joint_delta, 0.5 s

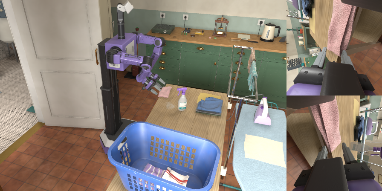R joints 86 -10 37 107 -121 -105 93, 403 3 839, 83 0 -56, 56 0 83, 50. L joints 98 -11 13 122 -13 98 -126, 408 146 839, 83 0 -56, -56 0 -83, 50. Torso joints 840. Base. Camera 949 -1912 2032, -29 80 -53, 94 34 -1

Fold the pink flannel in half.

R493495505503510493502500 L485509510511485530477500 T502 B500500500
